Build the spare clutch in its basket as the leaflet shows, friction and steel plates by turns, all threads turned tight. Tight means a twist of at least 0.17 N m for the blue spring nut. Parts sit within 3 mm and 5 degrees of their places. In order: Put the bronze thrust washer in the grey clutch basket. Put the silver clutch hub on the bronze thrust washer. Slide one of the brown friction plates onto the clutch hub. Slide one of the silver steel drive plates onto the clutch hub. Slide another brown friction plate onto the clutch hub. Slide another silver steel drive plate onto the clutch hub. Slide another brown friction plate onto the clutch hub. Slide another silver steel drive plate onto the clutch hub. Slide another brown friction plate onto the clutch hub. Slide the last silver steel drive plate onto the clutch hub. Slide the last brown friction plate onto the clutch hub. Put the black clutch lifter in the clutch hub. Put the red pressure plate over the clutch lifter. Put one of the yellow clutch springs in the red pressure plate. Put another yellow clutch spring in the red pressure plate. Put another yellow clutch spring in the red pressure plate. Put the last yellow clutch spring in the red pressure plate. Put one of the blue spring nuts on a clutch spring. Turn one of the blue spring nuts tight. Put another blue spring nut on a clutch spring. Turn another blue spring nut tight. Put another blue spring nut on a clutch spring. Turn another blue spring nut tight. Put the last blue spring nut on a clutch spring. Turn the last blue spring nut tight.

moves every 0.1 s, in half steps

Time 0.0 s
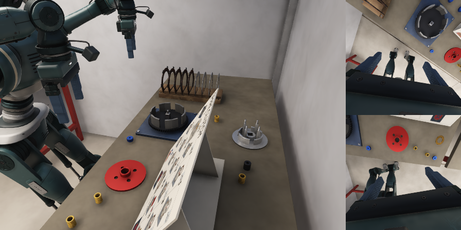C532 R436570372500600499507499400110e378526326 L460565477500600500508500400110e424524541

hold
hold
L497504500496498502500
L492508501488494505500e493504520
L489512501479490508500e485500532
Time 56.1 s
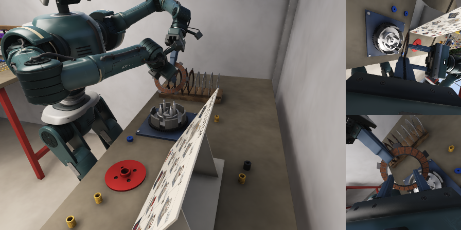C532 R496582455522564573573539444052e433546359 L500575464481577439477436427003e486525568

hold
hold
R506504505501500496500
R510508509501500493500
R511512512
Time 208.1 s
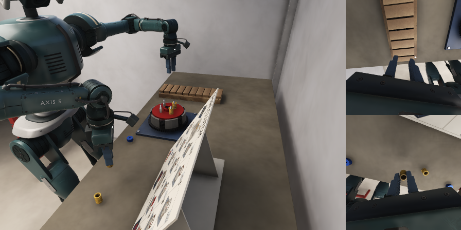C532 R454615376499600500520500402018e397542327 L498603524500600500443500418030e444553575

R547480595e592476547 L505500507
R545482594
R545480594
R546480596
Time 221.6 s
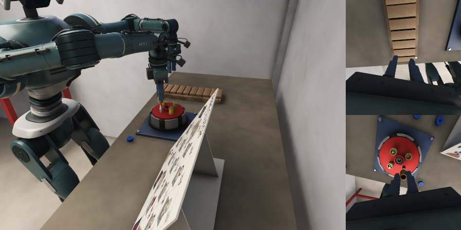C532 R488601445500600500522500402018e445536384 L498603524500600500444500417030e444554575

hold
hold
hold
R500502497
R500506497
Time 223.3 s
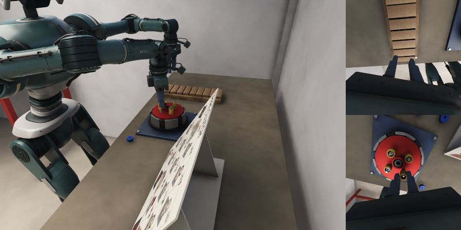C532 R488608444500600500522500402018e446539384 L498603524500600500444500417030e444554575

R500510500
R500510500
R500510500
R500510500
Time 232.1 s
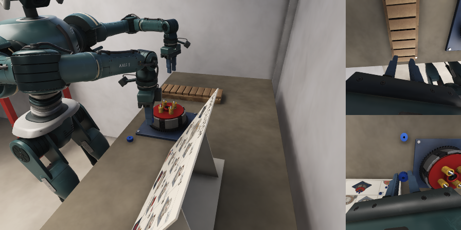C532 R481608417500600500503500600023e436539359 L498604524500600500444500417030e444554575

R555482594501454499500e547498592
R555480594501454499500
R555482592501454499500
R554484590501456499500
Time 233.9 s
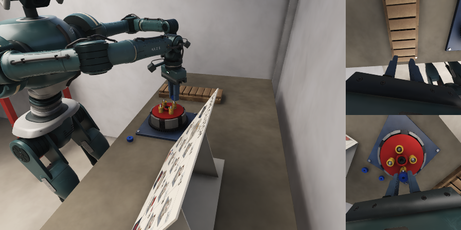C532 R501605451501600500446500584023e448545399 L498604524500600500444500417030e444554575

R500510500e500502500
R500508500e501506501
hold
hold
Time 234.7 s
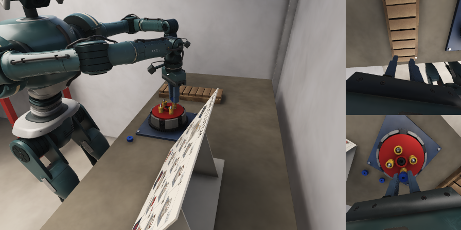C532 R501607451500600500454500589023e448545399 L498603524500600500444500417030e444554575

R500504500500550500500
R500504500500562500500
R500504500500576500500
R499502499500588500500
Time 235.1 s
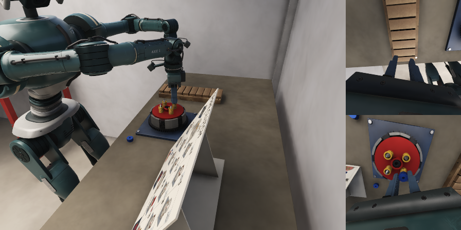C532 R501608451501600500502500600023e448546399 L498603524500600500444500417030e444554575

R499504499500592500500
R500504500500594500500
R499504501500594500500
R500504500500592500500
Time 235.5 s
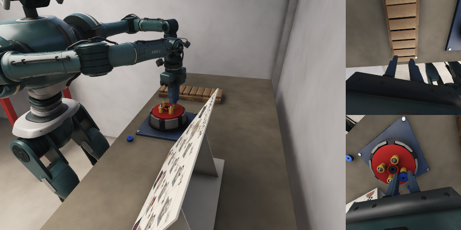C532 R501608451500600500566500575023e448547399 L498603524500600500444500417030e444554575

R500504500500592500500
R500504500499594499500
R500502500499594499500
R501504499500592500500
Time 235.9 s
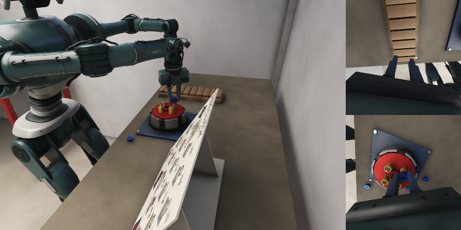C532 R501608451500600500599499516023e448547399 L498604524500600500444500417030e444554575

R501504499500592500500
R500504497499594499500
R500504497500594500500
R498504496500592500500
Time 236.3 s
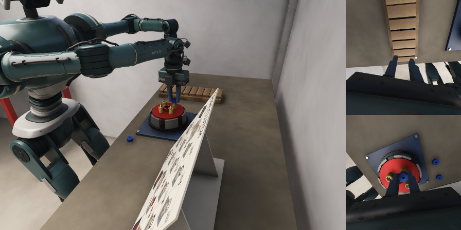C532 R501608451501600501586500450023e448547398 L498604524500600500444500417030e444554575

R497504497500592500500
R499504499500594500500
R497504500500594500500
R497504500500592500500
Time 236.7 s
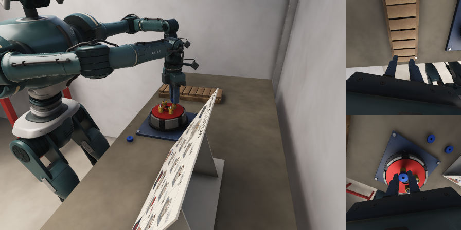C532 R501608451501600501534500406023e448548398 L498604524500600500444500417030e444554575

R497504500500592500500
R497504500499594501500
R497502500499594501500
R496504502500592500500
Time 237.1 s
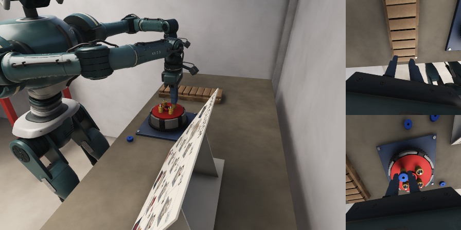C532 R501608451501600500466501406023e448548398 L498604524500600500444500417030e444554575

R497504503500592500500
R497504503500592500500
R497504503500592500500
R497502503500594500500
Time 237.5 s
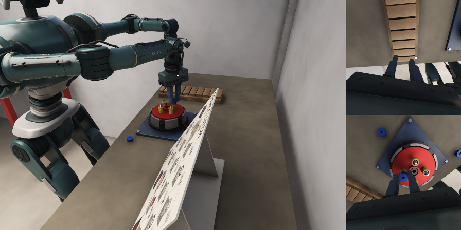C532 R501608451501600500414501449023e448549398 L498603524500600500444500417030e444554575

R497502503500594500500
R497504503500592500500
R499504501500592500500
R499504501500592500500
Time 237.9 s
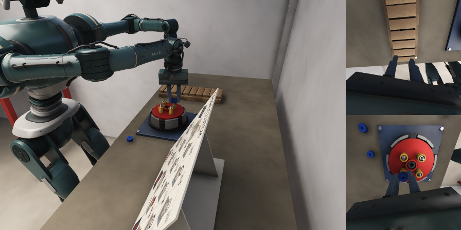C532 R501608451501600500401501515023e448549398 L498603524500600500444500417030e444554575

R499502501500590500500
R500502503500562500500
R500502503500526500500
hold
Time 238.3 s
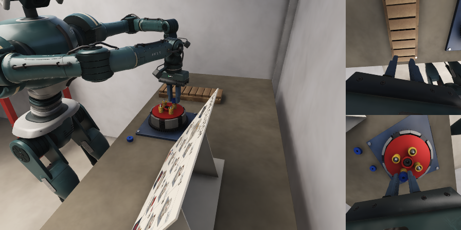C532 R501608451501600500413500550023e448550398 L498603524500600500444500417030e444554575

hold
R499502501500450500510e500494500
R499502501500400500509
R500502500500380500500
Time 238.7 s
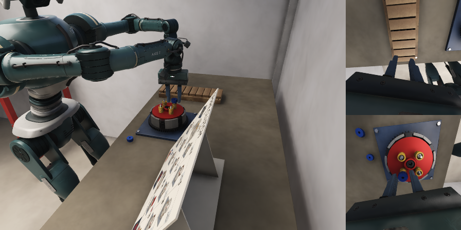C532 R501608451501600500400501506032e448549398 L498603524500600500444500417030e444553575

R501502499500380500500
R501500499500380500500e500500500
R500498500500380500500
R500498500500380500500
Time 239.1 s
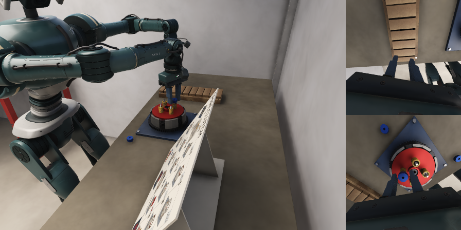C532 R501608451501600500433501426032e448550398 L498604524500600500444500417030e444554575

R500500500499380501500e499502501
R500500500499380501500
R500500500500380500500e501498501
R500500500501380501500
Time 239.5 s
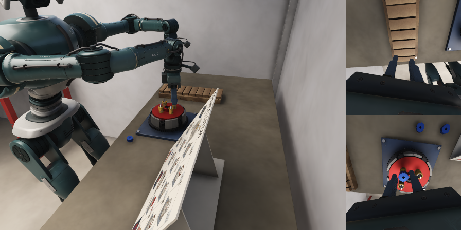C532 R501608451501600500516500401032e448551398 L498603524500600500444500417030e444554575

R501500499500380500500
R500502500500380500500e501502499
R500500500500380500500
R500500500500380500500
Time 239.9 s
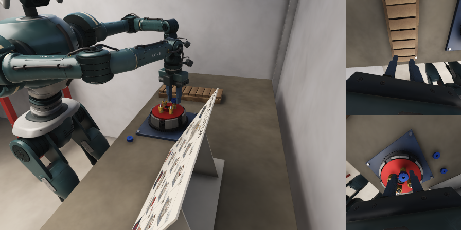C532 R501608451501600501587499450032e448551397 L498603524500600500444500417030e444553575

R500500500499380501500e500500500
R500500500499380501500
R500500500500380500500
R499500501500380500500e501500499
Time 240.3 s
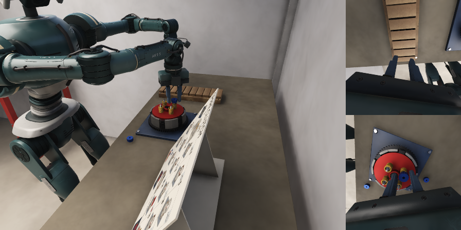C532 R501609451500600500593499536032e448552398 L498604524500600500444500417030e444553575

R500500500500380500500
R500500500500380500500
R500500500500380500500e501500499
R500500500500380500500
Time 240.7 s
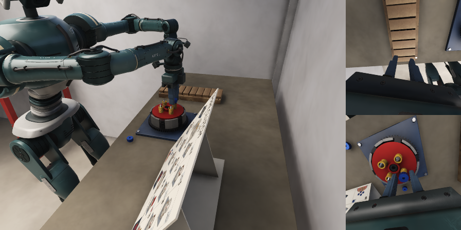C532 R501608451501600500531500595032e448552398 L498604524500600500444500417030e444554575

R500500500500380500500e501498499
R500500500501380501500
R501500499500388500500
R500500500500428500500
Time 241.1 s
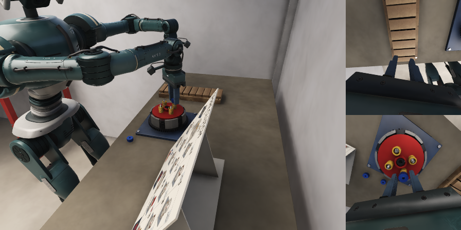C532 R501609451501600500451500587032e448552397 L498603524500600500444500417030e444554575

R500500500
R500500500500496500500
hold
R500500500500508500468
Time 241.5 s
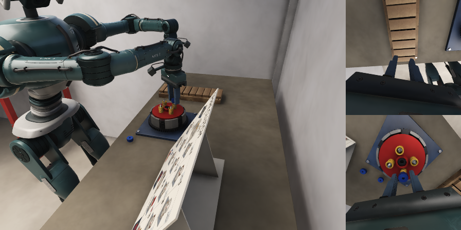C532 R501608451501600500447500585032e448553397 L498603524500600500444500417030e444554575

R500500500500550500500e501494501
R500500500500594500500
R500500500500614500500
R500500500500618500500e501496501
